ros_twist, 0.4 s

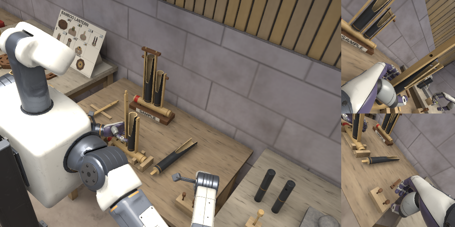R 414 -353 158, 0 1 -100, 91 42 0, 29, tips 15 25 125, 21 69 125, 4 69 126, -12 70 122, -28 71 109. L 477 56 140, 0 -100 0, -100 0 1, 58, tips 15 -10 124, 21 -84 125, 4 -84 125, -12 -84 122, -27 -86 109. Base. Camera -249 -607 1133, 64 41 -65, 61 -79 10

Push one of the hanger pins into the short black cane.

right_twist: {linear: {x: 0.000, y: 0.000, z: 0.000}, angular: {x: 0.00, y: 0.00, z: 0.00}}
right_gripper: {position: 0.029}
right_thumb: {thumb_x: 0.000, thumb_y: 0.000, thumb_z: 0.000}
right_index: {index_x: 0.000, index_y: 0.000, index_z: 0.000}
right_middle: {middle_x: 0.000, middle_y: 0.000, middle_z: 0.000}
right_ring: {ring_x: 0.000, ring_y: 0.000, ring_z: 0.000}
right_little: {little_x: 0.000, little_y: 0.000, little_z: 0.000}
left_twist: {linear: {x: 0.000, y: 0.000, z: 0.000}, angular: {x: 0.00, y: 0.00, z: 0.00}}
left_gripper: {position: 0.033}
left_thumb: {thumb_x: 0.005, thumb_y: -0.035, thumb_z: 0.000}
left_index: {index_x: 0.000, index_y: 0.031, index_z: 0.000}
left_middle: {middle_x: 0.000, middle_y: 0.028, middle_z: 0.000}
left_ring: {ring_x: 0.000, ring_y: 0.000, ring_z: 0.000}
left_little: {little_x: 0.000, little_y: 0.000, little_z: 0.000}
cmd_vel: {linear: {x: 0.000, y: 0.000}, angular: {z: 0.000}}
